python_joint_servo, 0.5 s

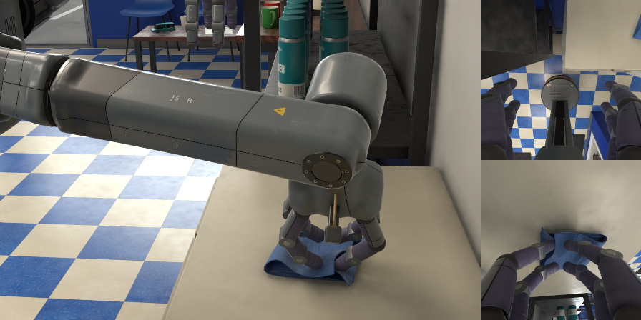R joints 99 47 -116 42 -47 88 -9, 742 -387 44, -4 42 -91, -100 0 5, 14, tips 22 -18 173, 22 15 172, -22 12 172, -22 -13 172. L joints 125 29 -102 87 -60 97 -33, 535 3 264, 0 0 -100, 0 -100 0, 151, tips 22 88 176, 22 -88 176, -22 -88 176, -22 88 176. Torso joints 617. Camera 728 -1153 479, -12 92 -37, 99 12 -3
right.servo_j([1.724, 0.825, -2.016, 0.736, -0.826, 1.542, -0.161])
right.gripper.move(0.014)
right.move_thumb(0.022, -0.018, 0.173)
right.move_index(0.022, 0.015, 0.172)
right.move_middle(-0.022, 0.012, 0.172)
right.move_ring(-0.022, -0.013, 0.172)
left.servo_j([2.182, 0.499, -1.782, 1.515, -1.045, 1.696, -0.580])
left.gripper.move(0.151)
left.move_thumb(0.022, 0.088, 0.176)
left.move_index(0.022, -0.088, 0.176)
left.move_middle(-0.022, -0.088, 0.176)
left.move_ring(-0.022, 0.088, 0.176)
torso.move(0.617)

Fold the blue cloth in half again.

right.servo_j([1.874, 0.985, -2.021, 1.035, -0.974, 1.501, -0.029])
right.gripper.move(0.039)
right.move_thumb(0.022, -0.030, 0.176)
right.move_index(0.022, 0.029, 0.176)
right.move_middle(-0.022, 0.030, 0.176)
right.move_ring(-0.022, -0.030, 0.176)
left.servo_j([2.180, 0.497, -1.783, 1.510, -1.046, 1.696, -0.582])
